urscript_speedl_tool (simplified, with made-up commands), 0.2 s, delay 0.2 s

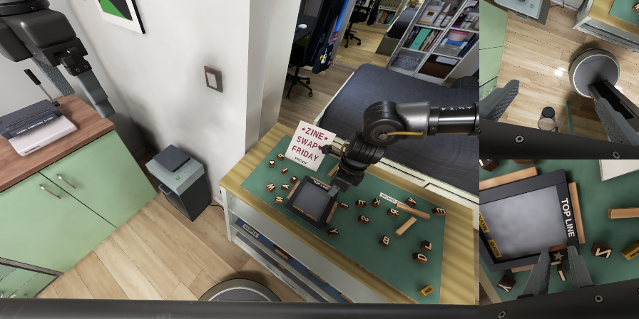R 324 565 336, 0 100 0, 61 0 79, 25. L -266 180 286, 0 100 0, 85 0 -53, 110. Camera 629, 0 77 64, 100 0 0

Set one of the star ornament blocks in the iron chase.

right: speedl(in_tool([0.001, -0.001, 0.048, -0.01, 0.06, 0.00]), a=5)
right: rq_move(223)
left: speedl(in_tool([0.000, 0.000, 0.000, 0.00, 0.00, 0.00]), a=5)
left: rq_move(0)
